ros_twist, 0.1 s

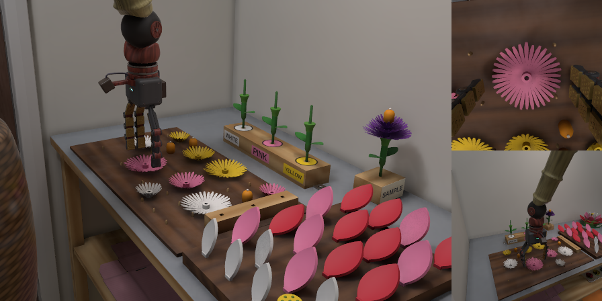R 559 50 44, 0 0 -100, 40 92 0, 109. Camera -208 -734 489, 75 55 -37, 60 -80 3

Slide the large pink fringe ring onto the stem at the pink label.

twist: {linear: {x: 0.002, y: 0.002, z: -0.027}, angular: {x: 0.00, y: 0.00, z: 0.00}}
gripper: {position: 0.109}
